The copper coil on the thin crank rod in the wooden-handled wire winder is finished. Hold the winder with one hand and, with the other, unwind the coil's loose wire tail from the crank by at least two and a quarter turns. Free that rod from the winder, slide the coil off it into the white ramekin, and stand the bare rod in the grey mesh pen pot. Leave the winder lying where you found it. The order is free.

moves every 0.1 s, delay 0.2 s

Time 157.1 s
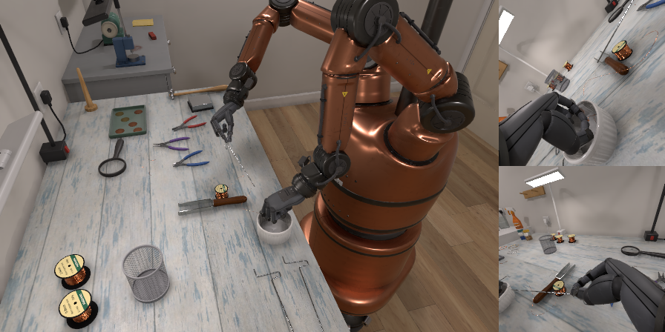C539 R481639452527559424404507471000t513536604i514544605m505537556r492535549e528575552 L512662391486599495593515533000t515467591i517457592m505463552r492464547e550547414

Lt500502499i499496499m500500505r500501504
Lt500506500i499491500m500500507r500503506
Lt500507501i499491500m500501508r500502506
Lt500507501
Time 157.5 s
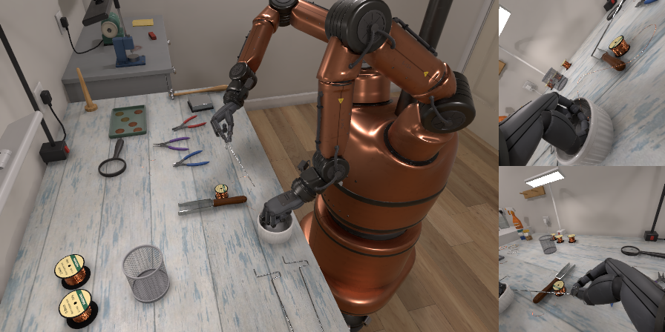C539 R481639452527559424404507471000t513536604i514544605m505537556r492535549e528575552 L512663391486599495593515533000t515467590i516455591m505463555r492465550e549548414

Lt500507501i499494501r500500503
hold
L500500501t499508501i498493502
L500496501
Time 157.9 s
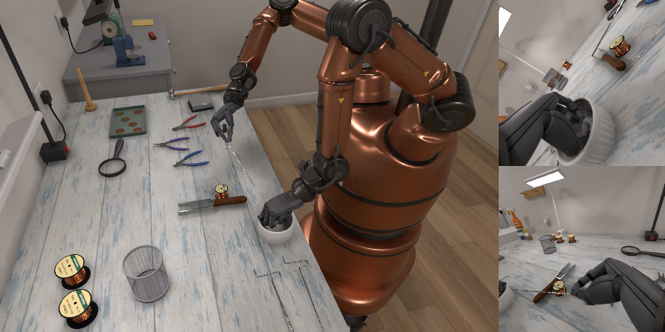C539 R481639452527559424405507471000t513536604i514544605m505537556r492535549e528575552 L512663391486599495593515533002t515471590i515450591m505464562r492467555e549548414

L501491501t499509501i498491501
L501483500i499493501
L500476500t500505500i499495500
L500473500t500501499i500501499
